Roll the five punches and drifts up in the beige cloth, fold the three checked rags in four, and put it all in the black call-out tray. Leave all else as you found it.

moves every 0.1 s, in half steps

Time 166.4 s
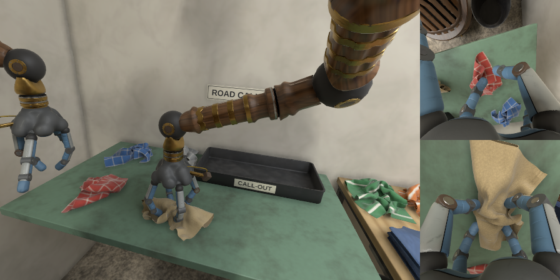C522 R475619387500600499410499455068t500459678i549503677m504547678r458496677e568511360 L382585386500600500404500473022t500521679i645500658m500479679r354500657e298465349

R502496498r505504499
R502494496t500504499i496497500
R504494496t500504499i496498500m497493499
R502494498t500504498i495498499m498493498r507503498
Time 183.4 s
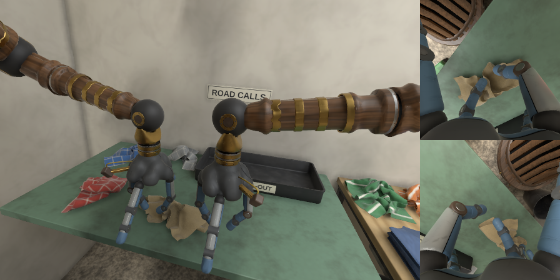C522 R512603355500600500403500525026t500477679i646500657m500522679r354500658e607508322 L461610375500600500403500525026t500523679i645500658m500477679r354500657e364509398

L496502500
L492504502
L488510505
L486516505
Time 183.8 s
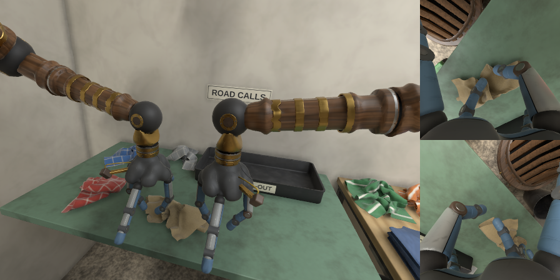C522 R512603355500600500403500525026t500477679i646500657m500522679r354500658e607508322 L459612376500600500403500525026t500523679i645500658m500477679r354500657e363509398

L490520503
L496522502
L498524500
L498522498
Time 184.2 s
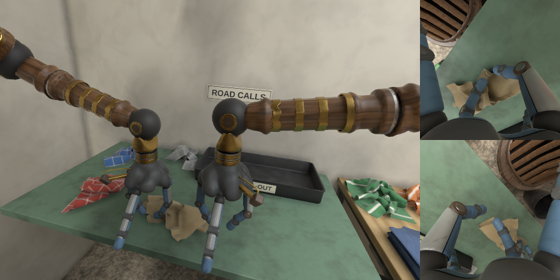C522 R512603355500600500403500525026t500477679i646500657m500522679r354500658e607508322 L458616377500600500403500525026t500523679i645500658m500477679r354500657e362511396

L498518498
L500512498
hold
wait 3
L498500498
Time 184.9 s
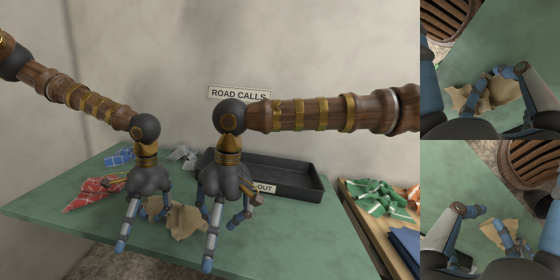C522 R512603355500600500403500525026t500477679i646500657m500522679r354500658e607508322 L458619377500600500403500525026t500523679i645500658m500477679r354500657e363513396

hold
hold
L498498500
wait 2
Lt500498500m500503500
Lt500496500m500505500
Lt500496500
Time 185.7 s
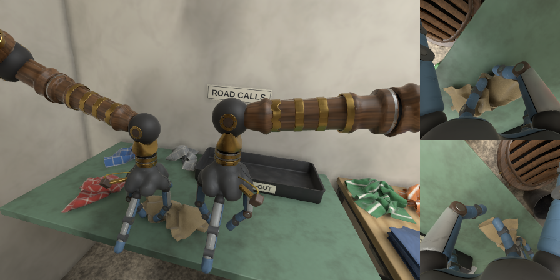C522 R512603355500600500403500525026t500477679i646500657m500522679r354500658e607508322 L458619377500600500403500525024t500522679i645500658m500478679r354500657e362513396

Lt500496500m500505500
Lt500496500m500505500
Lt500496500m500505500
Lt500496500m500506499
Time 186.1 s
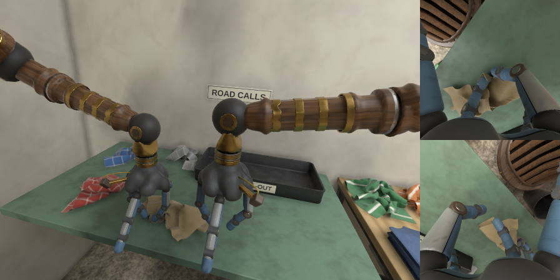C522 R512603355500600500403500525026t500477679i646500657m500522679r354500658e607508322 L458619377500600500403500525012t500516679i645500658m500485679r354500657e362513396

Lt500496500m500506499
Lt500495500m500506500
Lt500495500m500505500
Lt500495500m500505501
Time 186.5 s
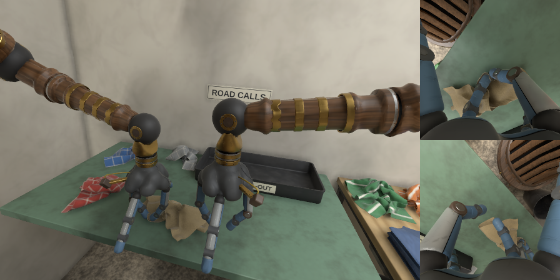C522 R512603355500600500403500525026t500477679i646500657m500522679r354500658e607508322 L458619377500600500403500525002t500512679i645500658m500490679r354500657e362513396

Lt500495500m500507501
Lt500494500m500508500
Lt500493500
Lt500494497m500508497r501500501
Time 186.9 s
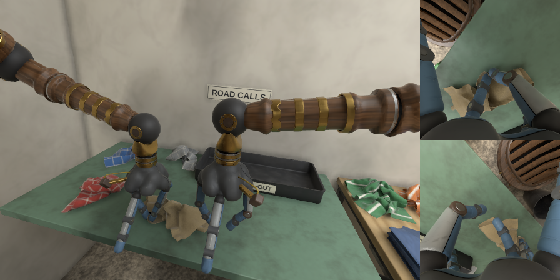C522 R512603355500600500403500525026t500477679i646500657m500522679r354500658e607508322 L458619377500600500403500525000t500510682i645500658m500492683r354500657e362512396

Lt500490494i498500502m500515493r503500503
Lt500489493i493500506m500517492r507500506
Li490500508r508500506
Li490500508r508500506
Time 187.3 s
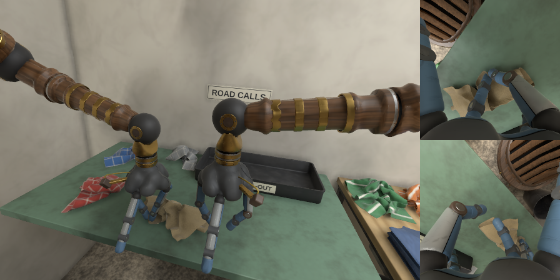C522 R512603355500600500403500525026t500477679i646500657m500522679r354500658e607508322 L458619377500600500403500525000t500509681i640500663m501494682r360500662e362513396

Li492500506r508500506
Li492500506r508500505
Lr508500505
Lr508500505
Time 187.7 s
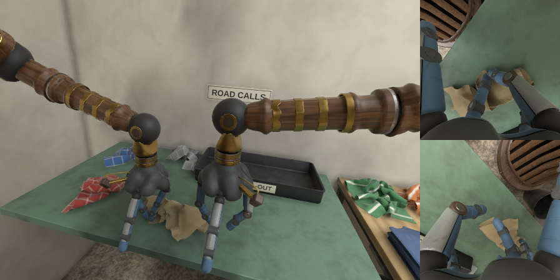C522 R512603355500600500403500525026t500477679i646500657m500522679r354500658e607508322 L458619377500600500403500525000t500509681i630500670m501494682r369500668e362513396

Lt500487493i499500500m499517491r507500504
Lt500485491m499521488r507500504
Lr507500504
Li503500498r506500503
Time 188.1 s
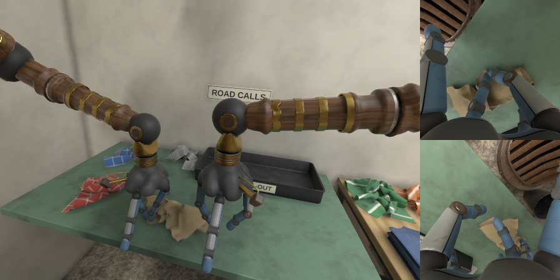C522 R512603355500600500403500525026t500477679i646500657m500522679r354500658e607508322 L458619377500600500403500525000t500510681i624500674m502496681r377500673e362513396

Lr506500503
Lr505500503
hold
R498500500
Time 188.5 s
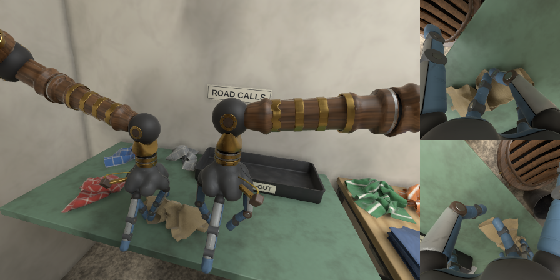C522 R512603355500600500403500525026t500477679i646500657m500522679r354500658e607508322 L458619377500600500403500525000t500510681i625500673m502496681r383500676e362513396

R492500500 L496498498
R484500501 L494494498
R474500503 L490490499
R468502504 L488490499e492486506
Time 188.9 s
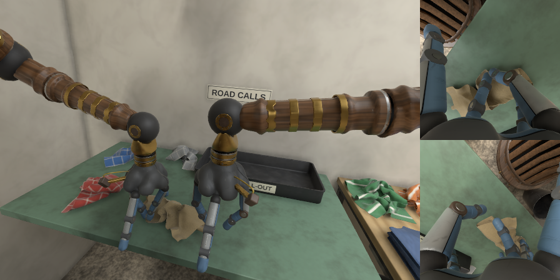C522 R508603356500600500403500525026t500477679i646500657m500522679r354500658e605510324 L457618377500600500403500525000t500510681i625500673m502496681r384500677e361512396

R468502504 L486490499
R468504504 L486490497
R468504502 L484490497
R468506502 L484490499
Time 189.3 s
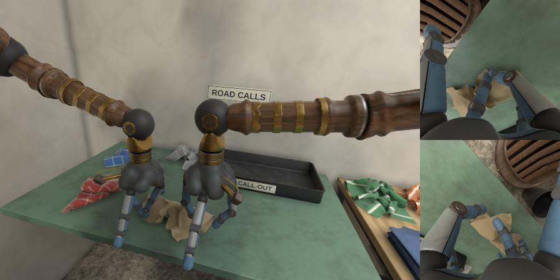C522 R501604357500600500403500525026t500477679i646500657m500522679r354500658e599514329 L454616377500600500403500525000t500510681i625500673m502496681r384500677e358509396

R468506502 L482492499
R468508504 L480494499
R470508504 L480494499
R470510502 L478494499
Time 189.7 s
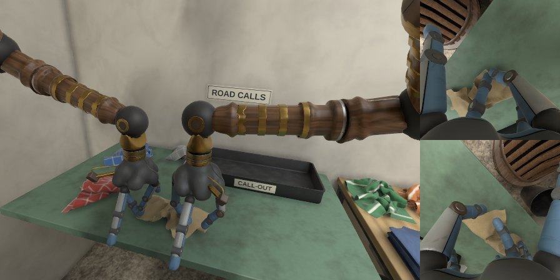C522 R494606358500600500403500525026t500477679i646500657m500522679r354500658e593518333 L450615377500600500403500525000t500510681i626500673m502496681r384500677e354507395

R472512502 L476494499
R470514502 L474496497
R472516500 L474496497
R476516501 L474496499
